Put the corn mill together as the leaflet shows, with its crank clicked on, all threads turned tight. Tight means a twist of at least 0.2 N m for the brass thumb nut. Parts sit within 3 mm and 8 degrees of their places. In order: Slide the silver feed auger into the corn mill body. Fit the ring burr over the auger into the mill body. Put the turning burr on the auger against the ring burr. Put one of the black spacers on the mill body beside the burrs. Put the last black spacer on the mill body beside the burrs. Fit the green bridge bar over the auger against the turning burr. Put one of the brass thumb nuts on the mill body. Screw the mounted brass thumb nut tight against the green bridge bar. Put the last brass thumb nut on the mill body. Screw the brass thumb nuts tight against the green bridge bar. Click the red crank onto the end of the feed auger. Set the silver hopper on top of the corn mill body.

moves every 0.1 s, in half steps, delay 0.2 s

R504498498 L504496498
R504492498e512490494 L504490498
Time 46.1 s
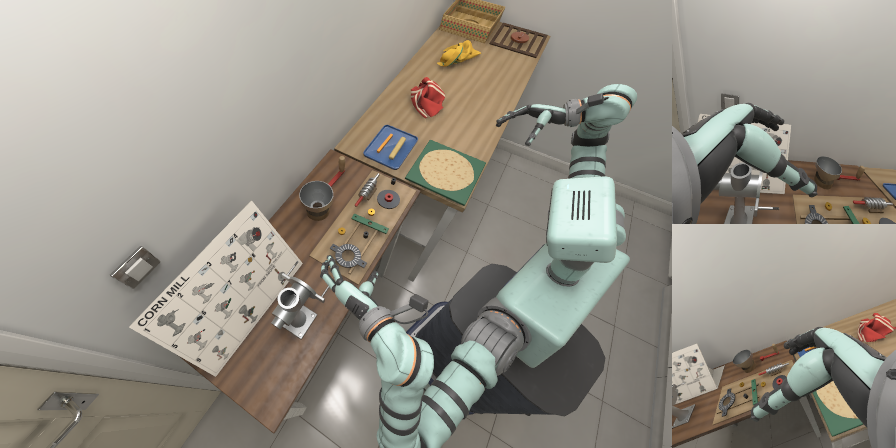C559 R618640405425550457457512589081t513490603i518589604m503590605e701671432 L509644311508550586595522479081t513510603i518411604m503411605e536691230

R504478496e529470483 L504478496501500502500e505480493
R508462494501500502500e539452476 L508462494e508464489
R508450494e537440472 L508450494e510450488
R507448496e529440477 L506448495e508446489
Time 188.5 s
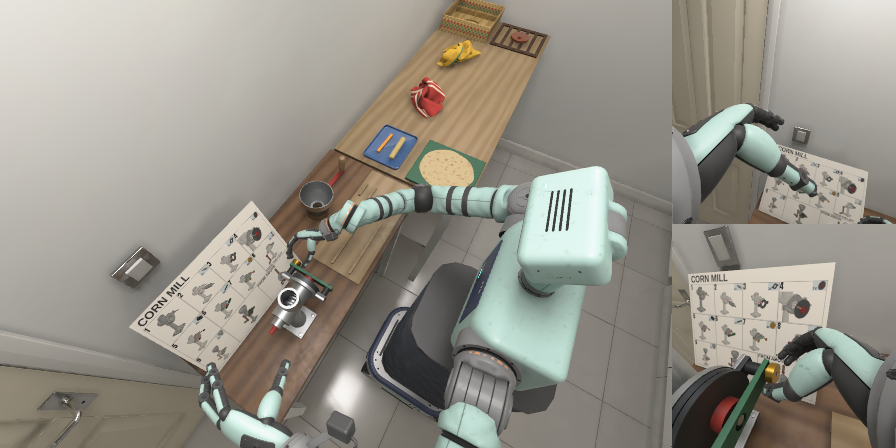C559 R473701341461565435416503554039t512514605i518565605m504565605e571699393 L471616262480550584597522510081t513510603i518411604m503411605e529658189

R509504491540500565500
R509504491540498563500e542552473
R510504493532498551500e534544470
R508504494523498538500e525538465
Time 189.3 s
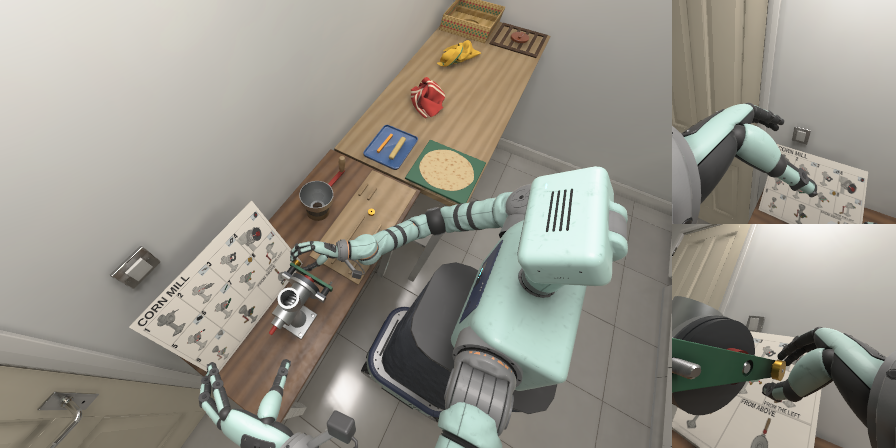C559 R474702339418542462446423534038t513514605i518564605m504565605e586719384 L471616262480550584597522510081t513510603i518411604m503411605e529658189

hold
hold
R501498502
hold
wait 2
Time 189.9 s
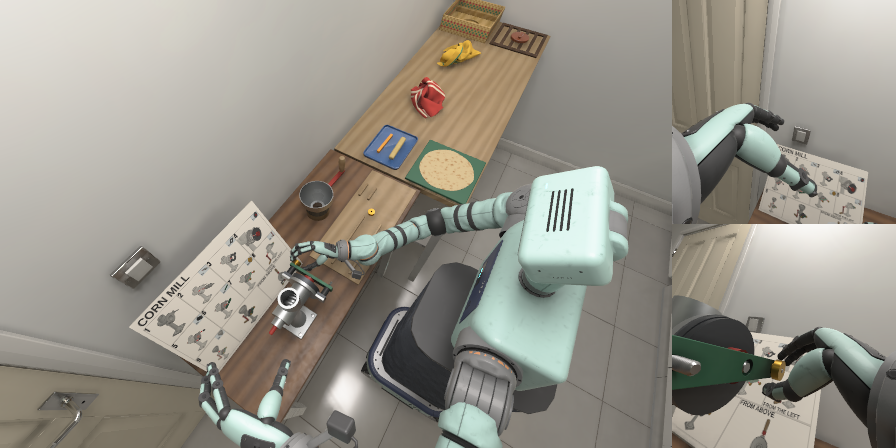C559 R474702339417541462446423534038t513514605i518564605m504565605e586719384 L471616262480550584597522510081t513510603i518411604m503411605e529658189

Rt500505500i500495500m500495500
hold
Rt500505500i500495500m500495500
Rt500505500i500499500m500495500
Rt500505500m500495500
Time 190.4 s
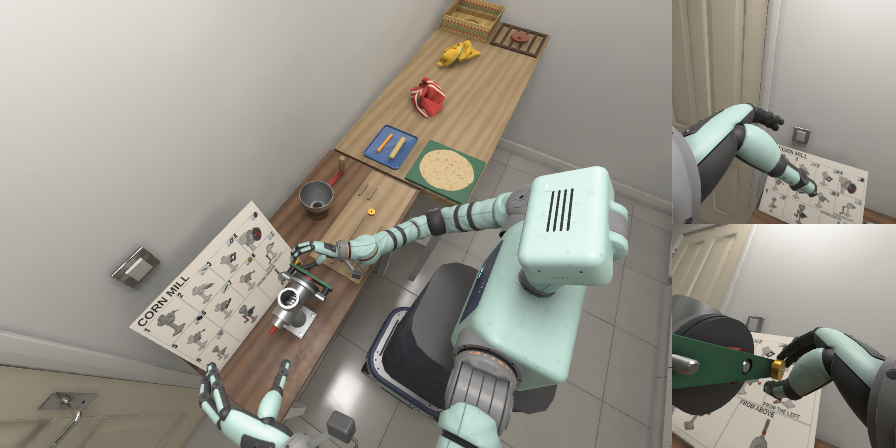C559 R474702339417541462446423534031t513518605i518561605m504561605e586719383 L471616262480550584597522510081t513510603i518411604m503411605e529658189

Rt500505500m500500499
Rt500505500
Rt500505500
Rt500505500
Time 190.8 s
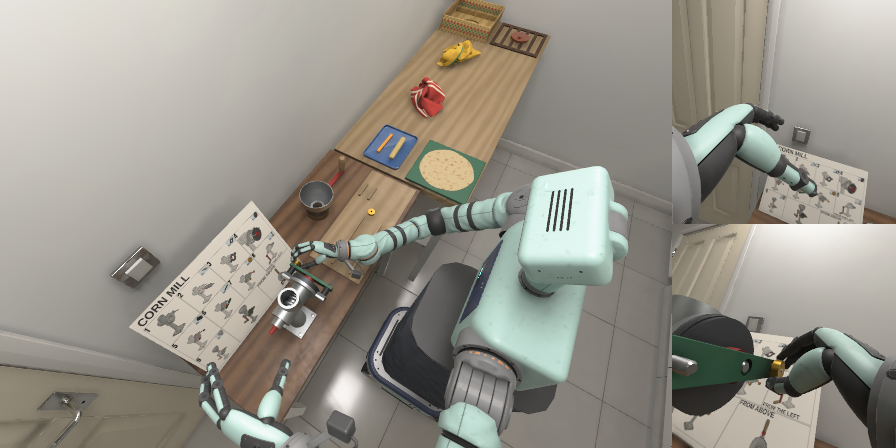C559 R474702339417541462446423534025t513523605i518561606m504560606e586719384 L471616262480550584597522510081t513510603i518411604m503411605e529658189

Rt501508498i500493499m500497500
Rt503527488i499480494m500490497
Rt506541474i499469487m500484494
Rt507544469i499467484m500483493
Ri499466484m501482493
hold
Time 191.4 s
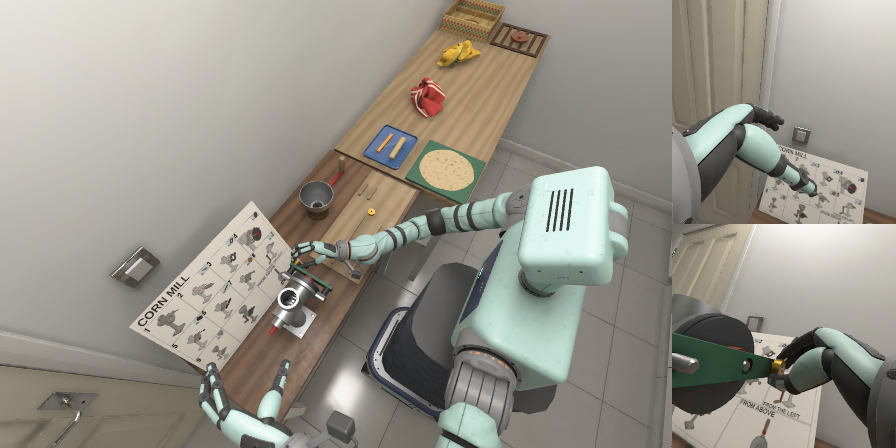C559 R474703339417541462446423534019t513527604i517560605m503559605e586719383 L471616262480550584597522510081t513510603i518411604m503411605e529658189

Rm502484493
Rm501485494
hold
R502492499494498492500
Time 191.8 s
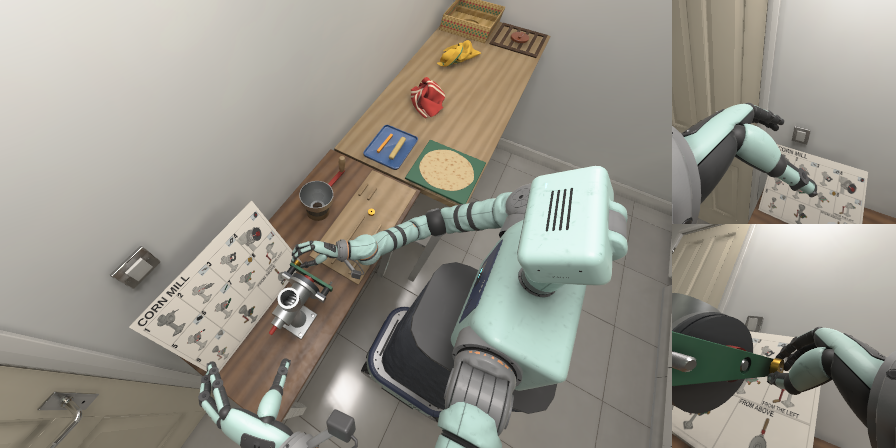C559 R474703340417541462446423534017t514528604i519559605m503556604e586719383 L471616262480550584597522510081t513510603i518411604m503411605e529658189

R500492500483498475500
R501492502476500460500t506544468m502487495
R499492503474500455500
R498494501474498455500e466456526
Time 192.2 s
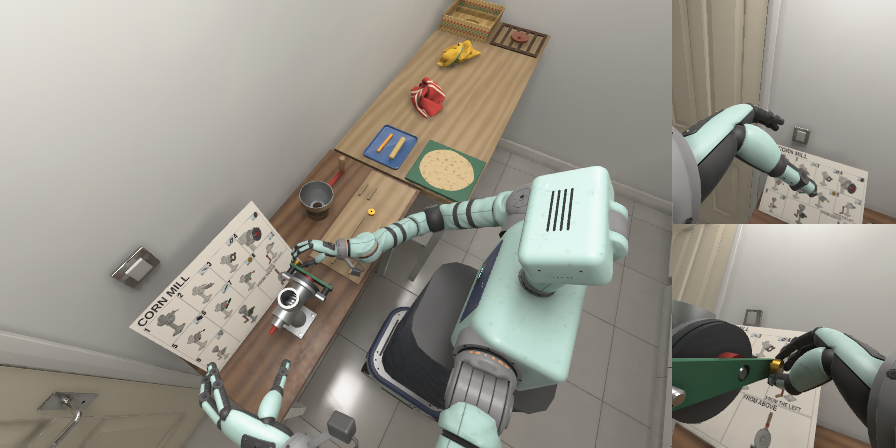C559 R474702339423548458437433540017t512527604i519558605m502555604e584717386 L471616262480550584597522510081t513510603i518411604m503411605e529658189

R496498502472498456500
R494500501479498466500
R496504500491498482500t511544469i497470485m500484494
hold
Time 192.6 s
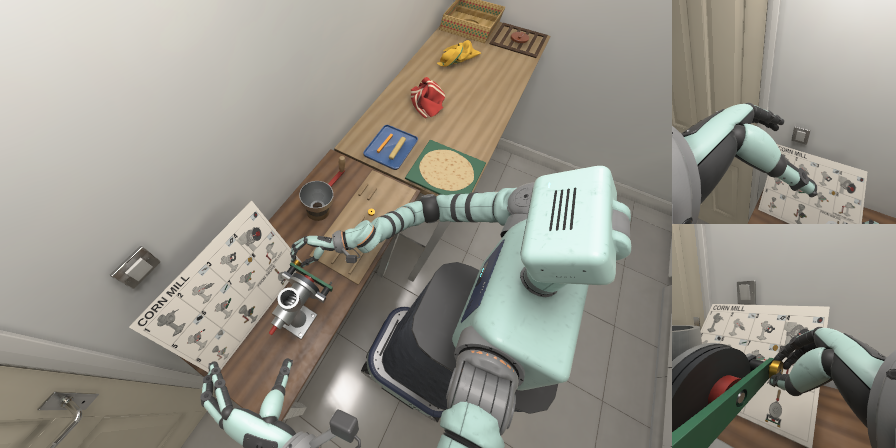C559 R475701340439559447421465551017t510528604i520556605m504558604e578709390 L472616262480550584597522510081t513510603i518411604m503411605e529658189

Rt513538472i497471485m500484493
hold
Rt512535477i498474488m501487495
Rt509517492i498488496m501496498
Rt507490501i499505500m501506500
Rt506480502i499511501m501510501
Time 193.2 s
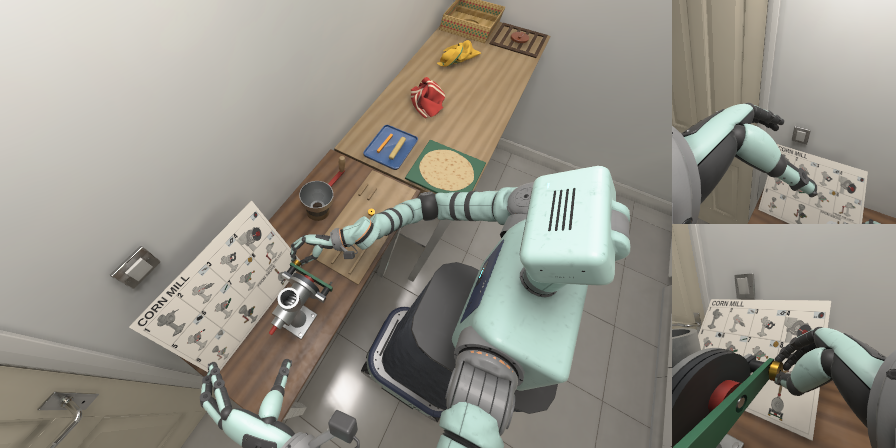C559 R475701340442561445420470551011t506532602i519555605m503557604e576707391 L471616262480550584597522510081t513510603i518411604m503411605e529658189

Rt507476502i499511500m500511501
Rt507475503i499509501m500506501
Rt503489501i500503500
Rt500499500i500499500
